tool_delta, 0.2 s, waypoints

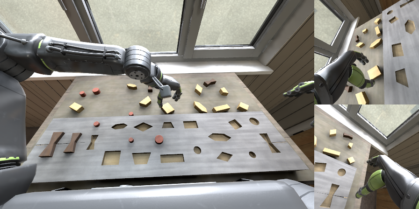R 457 265 202, 0 100 1, 12 -1 99, 96, tips 15 -12 123, 21 106 124, 4 106 125, -13 107 122, -28 104 102. L 47 338 291, 0 100 0, -85 0 -52, 59, tips 15 -9 124, 24 -84 125, 7 -84 126, -10 -40 66, -22 -39 59. Base. Head -2 51. Camera 425, 0 78 63, 100 0 0

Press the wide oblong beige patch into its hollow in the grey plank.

R500500500500500500500 L499499512500500500501t499500500i500500500m500500500r500500500l500500500
